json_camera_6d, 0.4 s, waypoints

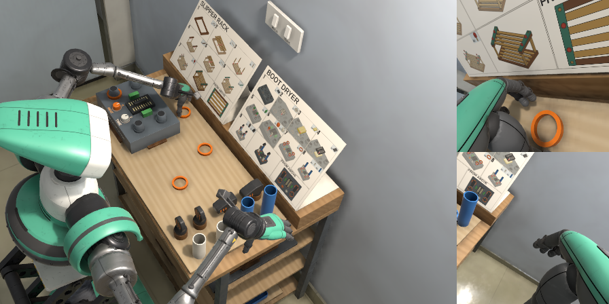R 96 235 1458, -5 63 77, 84 -39 38, 96, tips 15 -12 123, 21 106 124, 4 106 125, -13 107 122, -28 104 102. L -178 -183 2151, -5 63 78, -29 74 -61, 76, tips 15 -1 124, 24 -93 125, 7 -93 125, -10 -41 66, -22 -39 60. Base. Camera 2378, 5 -63 -77
{"right": {"position": [0.096, 0.235, 1.458], "rotation": [-0.543, -0.668, 0.509, 0.838, -0.393, 0.378], "gripper": 0.096, "thumb": [0.015, -0.012, 0.123], "index": [0.021, 0.106, 0.124], "middle": [0.004, 0.106, 0.125], "ring": [-0.013, 0.107, 0.122], "little": [-0.028, 0.104, 0.102]}, "left": {"position": [-0.178, -0.183, 2.151], "rotation": [0.956, 0.255, -0.147, -0.291, 0.737, -0.610], "gripper": 0.076, "thumb": [0.015, -0.001, 0.124], "index": [0.024, -0.093, 0.125], "middle": [0.007, -0.093, 0.125], "ring": [-0.010, -0.041, 0.066], "little": [-0.022, -0.039, 0.060]}, "base": [0.000, 0.000, 0.000]}

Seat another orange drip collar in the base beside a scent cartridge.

{"right": {"position": [0.096, 0.235, 1.457], "rotation": [-0.543, -0.668, 0.509, 0.838, -0.393, 0.378], "gripper": 0.096, "thumb": [0.015, -0.012, 0.123], "index": [0.021, 0.106, 0.124], "middle": [0.004, 0.106, 0.125], "ring": [-0.013, 0.107, 0.122], "little": [-0.028, 0.104, 0.102]}, "left": {"position": [-0.180, -0.172, 2.165], "rotation": [0.956, 0.254, -0.148, -0.290, 0.732, -0.617], "gripper": 0.063, "thumb": [0.015, -0.009, 0.124], "index": [0.024, -0.084, 0.125], "middle": [0.007, -0.085, 0.125], "ring": [-0.010, -0.041, 0.066], "little": [-0.021, -0.039, 0.060]}, "base": [0.000, 0.000, 0.000]}
